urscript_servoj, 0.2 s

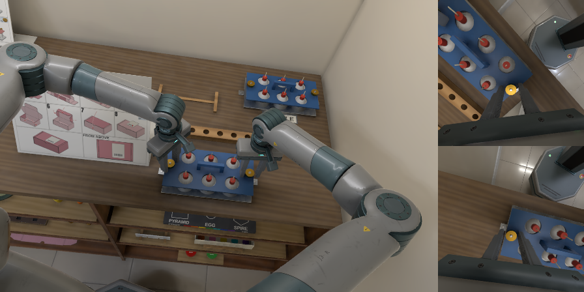R joints 88 43 -104 98 -94 75 -145, 620 -264 63, 0 0 -100, -35 94 0, 40. L joints 84 14 -99 98 82 -80 154, 556 -15 64, 0 0 -100, -93 36 0, 40. Torso joints 781. Base. Camera 102 -221 950, 54 8 -84, 31 -94 12
servoj([1.5368, 0.7536, -1.8221, 1.7092, -1.6438, 1.3034, -2.5281]) # right
rq_move(175) # right
servoj([1.4627, 0.2485, -1.7273, 1.7113, 1.4389, -1.4031, 2.6859]) # left
rq_move(175) # left
set_torso([0.781])
set_base([0.000, 0.000, 0.0000])

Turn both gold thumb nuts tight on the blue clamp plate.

servoj([1.5362, 0.7537, -1.8219, 1.7080, -1.6425, 1.3030, -2.5297]) # right
rq_move(254) # right
servoj([1.4642, 0.2479, -1.7299, 1.7172, 1.4312, -1.4029, 2.6939]) # left
rq_move(255) # left
set_base([0.000, 0.000, -0.0002])
